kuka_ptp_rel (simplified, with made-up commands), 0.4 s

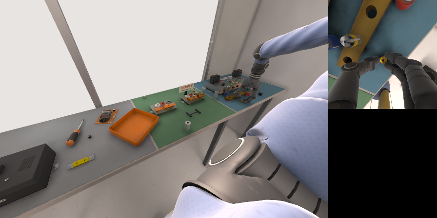R joints 21 126 -59 90 -56 32 -121, 271 -1007 25, 0 0 -100, -95 -30 0, 11, tips 0 -18 177, 15 15 178, -15 16 179. Torso joints 507. Base. Head -40 37. Camera 117 -65 487, 61 -51 -60, -65 -76 0

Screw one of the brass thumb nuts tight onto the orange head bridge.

PTP_REL {A1 -0.16, A2 0.19, A3 0.18, A4 -0.14, A5 -0.12, A6 0.29, A7 -0.13}
GRIP(0.0)
SET_index({index_x 0.0, index_y -1.2, index_z -0.4})
